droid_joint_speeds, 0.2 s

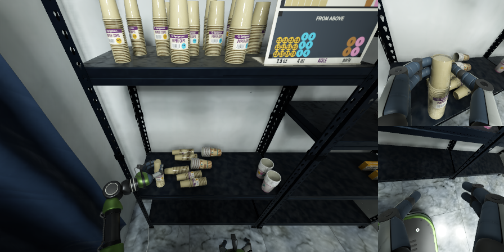R joints -5 -46 127 25 -48 70, 308 -218 595, 59 -32 -74, -10 -94 32, 81, tips 0 -50 145, 12 48 147, -12 48 147. L joints 17 -1 103 84 -83 27, 607 175 780, 88 -41 -22, -39 -91 14, 35, tips 0 26 145, 12 -24 146, -12 -26 146. Torso joints 418. Base. Head 0 38. Camera 117 0 1437, 79 0 -62, 0 -100 0

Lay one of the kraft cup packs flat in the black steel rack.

[0.00, 0.00, 0.00, 0.00, 0.00, 0.00, 0.36, 0.000, 0.000, 0.000, 0.000, 0.000, 0.000, 0.000, 0.000, 0.000, 0.04, 0.04, -0.45, 0.23, -0.40, -0.84, 0.84, 0.000, 0.000, 0.000, 0.000, 0.000, 0.000, 0.000, 0.000, 0.000, 0.000, 0.000, 0.000, 0.00, 0.00, 0.00]
